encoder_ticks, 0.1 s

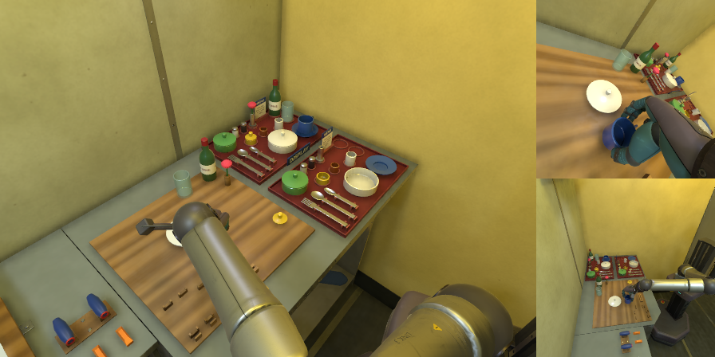R joints -55 65 -81 97 44 47 39, 580 -41 54, 0 0 -100, 42 -91 0, 52, tips 15 10 125, 24 77 125, 6 77 125, -10 40 66, -21 39 60. Torso joints 587. Base. Camera 256 357 707, 29 -69 -67, -92 -40 1
1421,2789,1131,3147,2543,2584,2488,52,15,10,125,24,77,125,6,77,125,-10,40,66,-21,39,60,587,0,0,2048

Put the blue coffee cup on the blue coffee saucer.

1421,2789,1131,3147,2543,2584,2487,48,15,11,125,24,73,125,6,73,125,-10,40,67,-21,40,59,587,0,0,2048
